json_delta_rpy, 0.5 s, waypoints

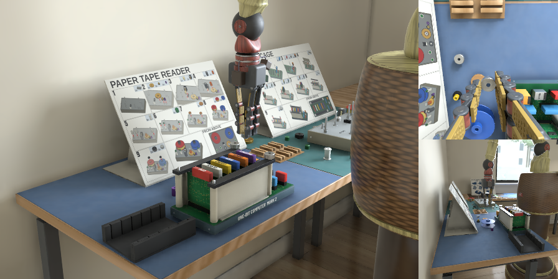R 512 22 129, 1 0 -100, -100 5 -1, 22. Base. Camera -224 1118 538, 59 -74 -32, -79 -62 -1

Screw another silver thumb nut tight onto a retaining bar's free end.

{"arm": {"position": {"x": -9.5, "y": 107.9, "z": 44.1}, "rotation": {"roll": 0.1, "pitch": 0.2, "yaw": 44.4}, "grip": 0.00}, "base": {"forward": 0.2, "left": 0.1, "turn_left": 0.0}}
